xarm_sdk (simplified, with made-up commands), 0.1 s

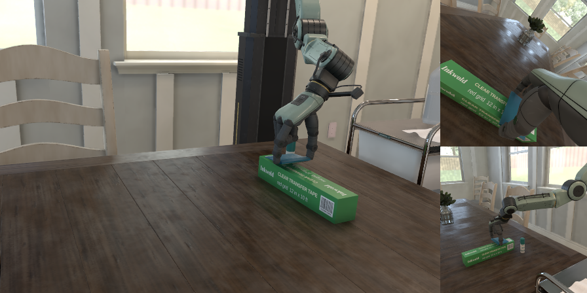R 682 -347 93, 0 -1 -100, 9 -100 1, 59, tips 19 2 149, 19 107 150, 8 54 76, -13 52 68. Camera 1585 -943 428, -88 38 -29, 38 92 5
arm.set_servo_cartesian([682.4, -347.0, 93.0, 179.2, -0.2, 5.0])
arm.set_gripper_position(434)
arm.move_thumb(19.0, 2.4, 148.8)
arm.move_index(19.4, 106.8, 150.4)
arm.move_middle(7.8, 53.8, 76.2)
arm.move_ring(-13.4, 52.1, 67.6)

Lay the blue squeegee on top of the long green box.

arm.set_servo_cartesian([682.2, -347.1, 87.5, 178.9, 0.2, 5.0])
arm.set_gripper_position(319)
arm.move_thumb(20.0, 20.5, 149.5)
arm.move_index(20.6, 89.8, 150.5)
arm.move_middle(7.8, 53.3, 76.6)
arm.move_ring(-13.4, 52.2, 67.6)
